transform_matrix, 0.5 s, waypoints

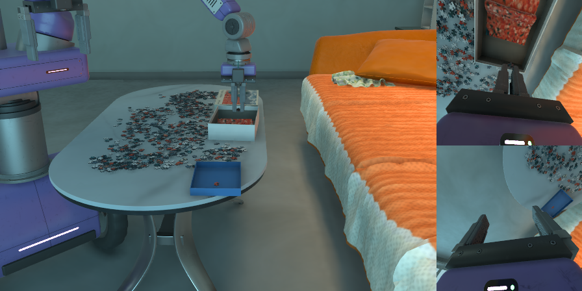R 512 -52 316, 0 0 -100, 0 100 0, 94. L 486 458 96, 1 -1 -100, 73 69 0, 11. Camera 1378 -425 453, -69 63 -35, 67 74 -1
right matrix: -1.000 0.000 0.000 0.512 0.000 1.000 0.000 -0.052 0.000 0.000 -1.000 0.316; gripper: 0.094
left matrix: -0.687 0.727 0.007 0.486 0.727 0.687 -0.011 0.458 -0.013 -0.002 -1.000 0.096; gripper: 0.011

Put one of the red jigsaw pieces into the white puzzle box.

right matrix: -1.000 0.000 0.000 0.512 0.000 1.000 0.000 -0.051 0.000 0.000 -1.000 0.316
left matrix: -0.686 0.728 0.000 0.479 0.728 0.686 0.000 0.467 0.000 0.000 -1.000 0.022; gripper: 0.008
